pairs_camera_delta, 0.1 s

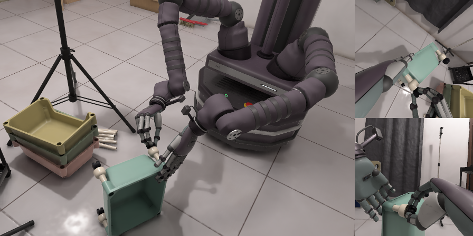R -88 87 994, 4 97 -22, -57 -16 -81, 15, tips 15 26 139, 22 56 139, 6 57 139, -9 37 57, -23 36 52. L -71 83 967, -80 3 60, 9 -98 16, 32, tips 61 -118 83, 27 -159 109, 4 -170 116, -19 -164 109, -41 -136 96. Camera 1024, 11 -77 -63

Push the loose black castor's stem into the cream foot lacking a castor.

R: position x=+11 y=+9 z=-9 rotation rx=+0.5 ry=-0.5 rz=-0.1 grip=-15 thumb thumb_x=+5 thumb_y=+33 thumb_z=-12 index index_x=-2 index_y=-15 index_z=-7 middle middle_x=-1 middle_y=-16 middle_z=-8 ring ring_x=+0 ring_y=+0 ring_z=+0 little little_x=+0 little_y=+0 little_z=+0 | L: position x=-8 y=-9 z=+9 rotation rx=+1.5 ry=+0.1 rz=+1.7 grip=-3 thumb thumb_x=+0 thumb_y=+0 thumb_z=+0 index index_x=-1 index_y=+4 index_z=+5 middle middle_x=+0 middle_y=+0 middle_z=+0 ring ring_x=+0 ring_y=+6 ring_z=+7 little little_x=+0 little_y=+1 little_z=+0
